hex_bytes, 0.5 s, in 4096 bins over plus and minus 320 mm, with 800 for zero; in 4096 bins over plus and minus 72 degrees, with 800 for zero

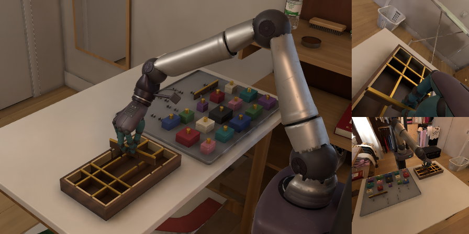R -82 790 1080, 1 100 1, -63 1 -78, 1, tips 14 36 125, 23 51 126, 6 54 125, -11 43 56, -22 42 51. Base. Camera 880, 3 53 85, 100 -6 0

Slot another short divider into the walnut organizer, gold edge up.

8007FB80C7FB8007FEFFF800800800800800800800800800800800800800800800800800800
